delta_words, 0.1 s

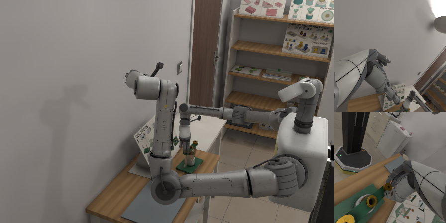R 142 1101 1727, 1 100 1, -9 1 -100, 20, tips 15 32 134, 26 69 135, 7 67 134, -11 43 70. L -64 486 1258, 39 45 80, 85 15 -50, 104, tips 9 10 133, 25 -112 135, 7 -113 135, -11 -113 131. Base. Camera 1252, 1 44 90, 100 -3 0

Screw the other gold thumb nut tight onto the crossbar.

R right 2 away 1 cw 29 close 16t502524491i498488497m499490495r500500497 L right 2 up 1 away 1 tipaway 0 B500500500
